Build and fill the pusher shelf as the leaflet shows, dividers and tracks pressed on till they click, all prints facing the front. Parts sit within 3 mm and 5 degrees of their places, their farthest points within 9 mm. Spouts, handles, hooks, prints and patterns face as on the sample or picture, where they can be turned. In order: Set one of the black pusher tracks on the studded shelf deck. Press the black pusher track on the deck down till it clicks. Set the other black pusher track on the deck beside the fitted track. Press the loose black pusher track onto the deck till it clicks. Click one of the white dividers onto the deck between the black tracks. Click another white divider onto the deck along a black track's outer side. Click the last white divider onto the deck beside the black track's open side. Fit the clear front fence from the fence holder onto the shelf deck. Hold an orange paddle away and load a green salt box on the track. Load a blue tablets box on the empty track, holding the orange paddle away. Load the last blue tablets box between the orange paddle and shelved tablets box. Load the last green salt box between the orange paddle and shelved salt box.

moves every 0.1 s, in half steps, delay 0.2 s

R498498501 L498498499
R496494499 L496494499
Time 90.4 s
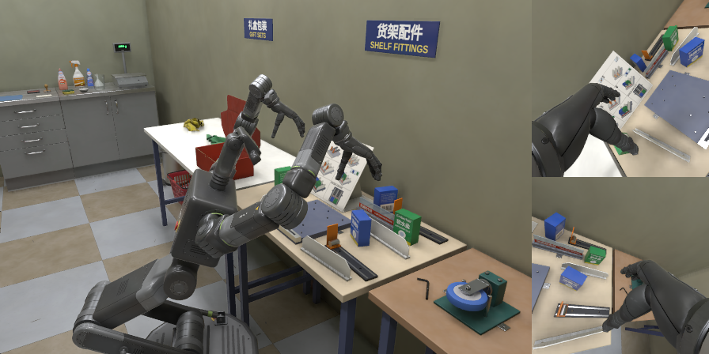C522 R568621552500600500599500511096t515488623i521606624m504606625r487607622l472604602e508621497 L518617654500600500401500489096t515512623i521394624m504394625r487393622l472396602e473619708

R494486500e501494502 L494486500e498490499
R494474500499500498500e501484502 L494476500499500498500e496480499
R492464500e497474503 L491468498e494472500
R493460498e493466504 L494462500e496466499
R496456499e491458505 L496456499e497460497
R498448499502500499500e487450506 L498448499501500498500e497454495
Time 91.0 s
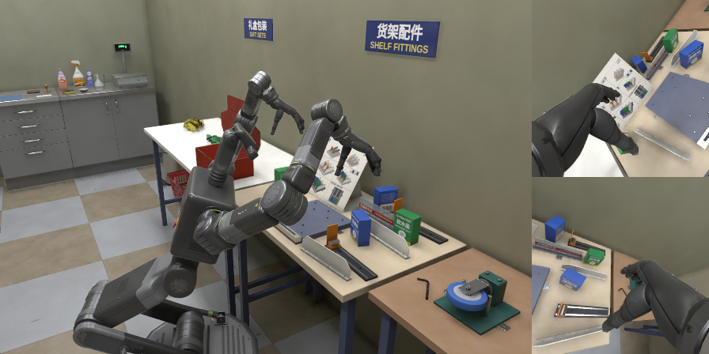C522 R567617552501600500599499511096t515488623i521606624m504606625r487607622l472604602e508617498 L517613654501600500401501489096t515512623i521394624m504394625r487393622l472396602e472615708

R496442499e488448509 L496442499e498454492
R498446499499500498500e491452511 L498446501e498456492
R498448501e491452511 L500450500e498456492
R500454500e488452508 L500454500e495458495
R500458500e489454505 L498458499e493460498
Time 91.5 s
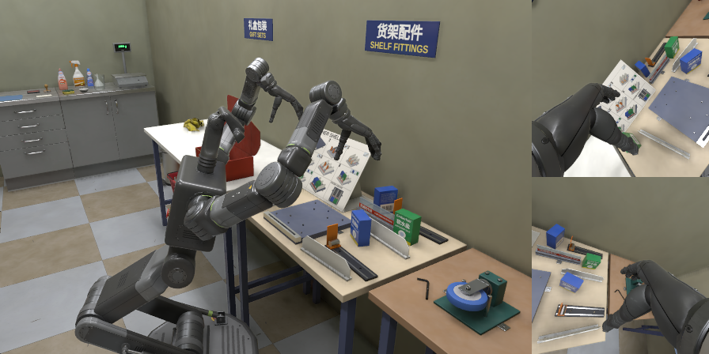C522 R566603552501600500599499511096t515488623i521606624m504606625r487607622l472604602e504605500 L517599654502600501401502489096t515512623i521394624m504394625r487393622l472396602e471604706

R498454501e489452507 L498454499e493458496
R498454499e489452507 L498456499e493458498
R498454499e488452508 L498454501e493458496
R500458500e489456507 L498456501e495460495
R500460500e491458506 L500458500e495462495
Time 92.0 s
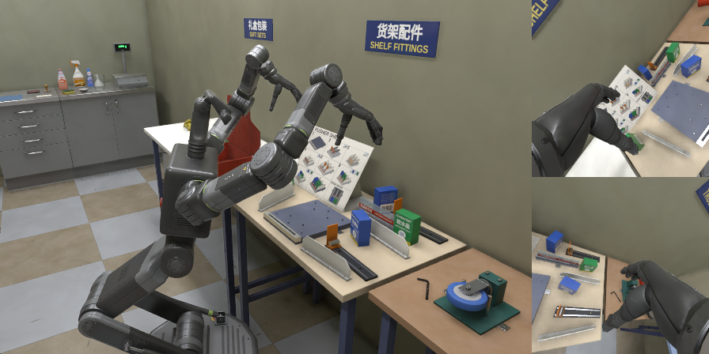C522 R566592552502600500599498511096t515488623i521606624m504606625r487607622l472604602e501592501 L517588654502600501401502489096t515512623i521394624m504394625r487393622l472396602e469593705

R500460500e491458506 L499460498e495462497
R498458499e491456506 L499460498e495462497
R498454501500500500500e492454508 L498456499500500500500e497460495
R498452501e491452511 L498452501e497458495
R500454500e492454508 L500454500e497460495
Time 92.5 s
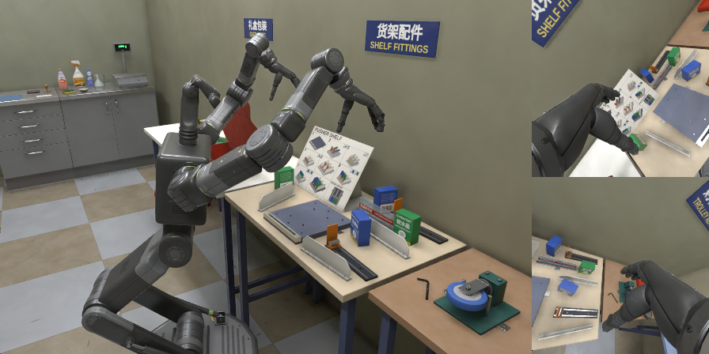C522 R566582552502600500599498511096t515488623i521606624m504606625r487607622l472604602e499581503 L517578654501600501401502489096t515512623i521394624m504394625r487393622l472396602e468583704

R499460498e493458506 L500458500e497462497
R499458498e493456506 L500456500500500500500e498460494
R498460501e493456506 L499458498e499462496
R498458501500500500500e494456508 L499456498e499460496
R499456498e496456507 L500456500500500500500e499462496
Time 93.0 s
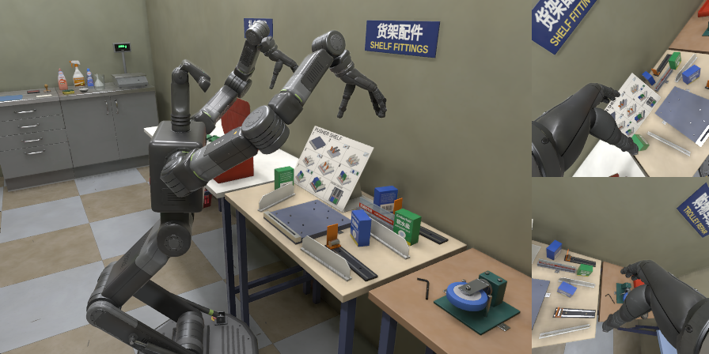C522 R567571552501600500599499511096t515488623i521606624m504606625r487607622l472604602e497569505 L517566654501600500401501489096t515512623i521394624m504394625r487393622l472396602e467572703

R499456498e496456507 L498456501e501462496
R500458500500500500500e495458505 L498460501e501464496
R500458500e496458507 L500458500e501462496
R498460501e497460505 L500460500500500500500e501462496
R498458499e497458505 L499458498e501462496
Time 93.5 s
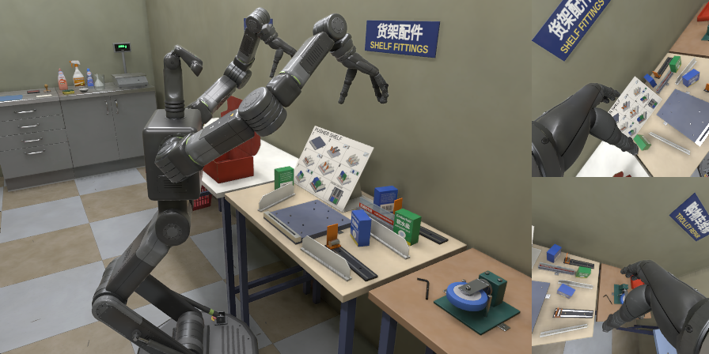C522 R567560552501600500599499511096t515488623i521606624m504606625r487607622l472604602e495558507 L518556654501600500401501489096t515512623i521394624m504394625r487393622l472396602e467562701

R498460499e497460505 L498460499e501462496
R499462498e499462504 L498462499500500500500e501464498
R500464500e501464502 L498464499e500464500
R498466501500500500500e502464499 L500466500e501464502
R498472501e501468496 L500472500e499468504
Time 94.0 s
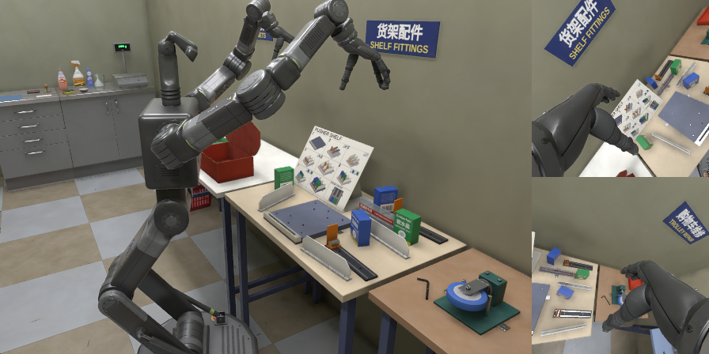C522 R568550552501600500599499511096t515488623i521606624m504606625r487607622l472604602e494548508 L518546654500600500401501489096t515512623i521394624m504394625r487393622l472396602e467553701

R498480499e501480498 L498480501e499478502
Re500490500 L498488499
hold
hold
hold
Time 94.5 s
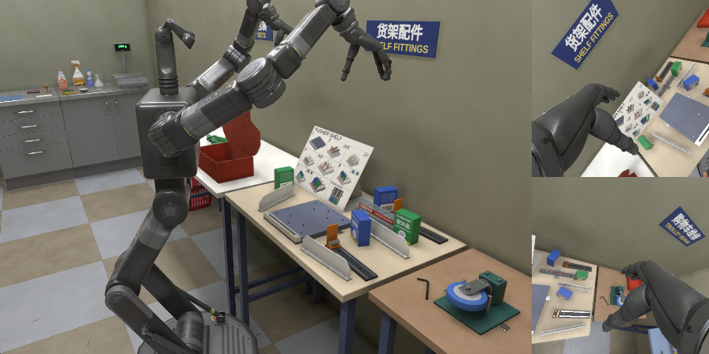C522 R568545552500600500599500511096t515488623i521606624m504606625r487607622l472604602e494541507 L519541654500600500401500489096t515512623i521394624m504394625r487393622l472396602e466546701

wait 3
Li501500500r500511501l500502501
Li502500500m501500500r500542494l502524507
Li502500500m502500500r502563467l506554496
Lr503550448l507561468
Lr502523457l505538455
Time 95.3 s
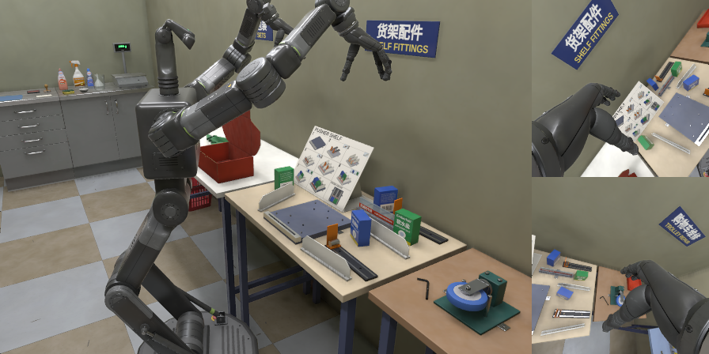C522 R568545552501600500599499511096t515488623i521606624m504606625r487607622l472604602e494541507 L519540654500600500401500489096t515512623i522395624m504394625r487410622l472403606e467546701

Ll501511465
Ll500500486
Lr500500498l501500497
Lr500500498l501500498
Ri501500500r500489501l500498501 Lr500500498
